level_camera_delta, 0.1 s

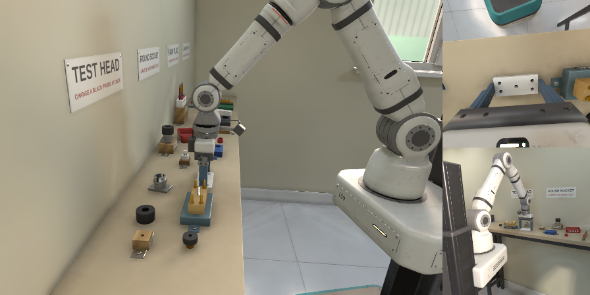R -26 365 741, 1 100 0, -3 0 -100, 91. Base. Camera 378, 2 35 94, 100 -5 0

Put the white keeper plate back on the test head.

R500488500500500500491 B500500500
